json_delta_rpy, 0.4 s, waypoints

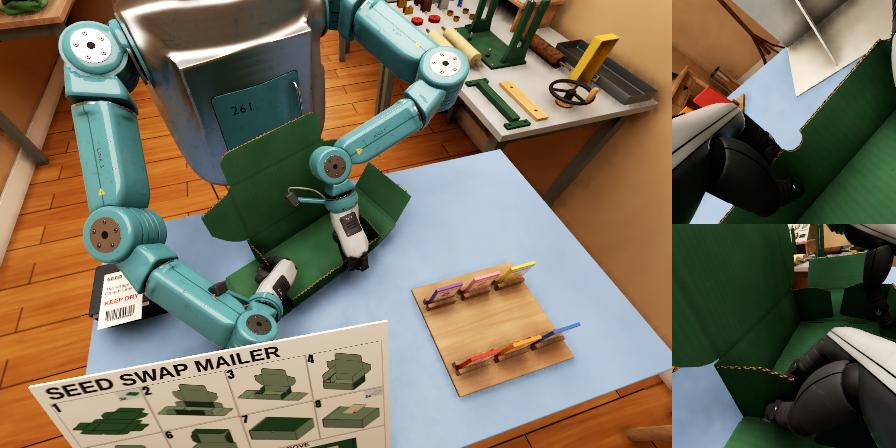R 398 -148 33, -76 -9 -64, -12 99 0, 0, tips 14 40 124, 21 51 126, 4 52 125. L 496 7 50, 0 0 -100, -100 5 0, 1, tips 16 -39 123, 18 -55 124, 4 -54 124. Base. Camera 759 -196 667, -48 31 -82, 54 84 0

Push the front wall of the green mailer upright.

{"right": {"position": {"x": -1.4, "y": -1.7, "z": -5.5}, "rotation": {"roll": -0.3, "pitch": 2.2, "yaw": -0.4}, "thumb": {"thumb_x": 4.4, "thumb_y": 25.3, "thumb_z": -11.1}, "index": {"index_x": -1.7, "index_y": -17.5, "index_z": -8.0}, "middle": {"middle_x": 0.6, "middle_y": -8.7, "middle_z": -4.5}}, "left": {"position": {"x": 0.1, "y": -0.3, "z": -1.3}, "rotation": {"roll": 0.0, "pitch": 0.2, "yaw": -0.1}, "grip": 0.22, "thumb": {"thumb_x": -0.3, "thumb_y": 9.4, "thumb_z": 0.9}, "index": {"index_x": 1.5, "index_y": -11.4, "index_z": 1.1}, "middle": {"middle_x": 0.0, "middle_y": -10.5, "middle_z": 1.0}}}
